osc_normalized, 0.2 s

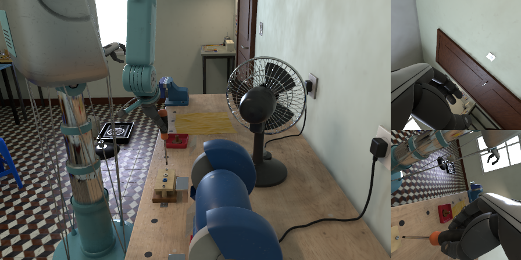R 112 -532 207, 46 -8 -89, 23 97 3, 22, tips 16 28 124, 21 64 125, 5 66 125. L 381 298 253, 71 25 -65, -64 -13 -75, 31, tips 15 -24 124, 21 -70 126, 4 -70 125. Base. Camera -322 -1303 577, 54 74 -41, 80 -59 -2

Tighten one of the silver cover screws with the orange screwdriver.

[0.002, -0.005, -0.021, 0.000, 0.000, 0.082, 0.85, 0.000, 0.000, 0.000, 0.000, 0.000, 0.000, 0.000, 0.000, 0.000, 0.000, 0.000, 0.000, 0.000, 0.000, 0.000, 0.36, 0.000, 0.000, 0.000, 0.000, 0.000, 0.000, 0.000, 0.000, 0.000, 0.000, 0.000, 0.000]
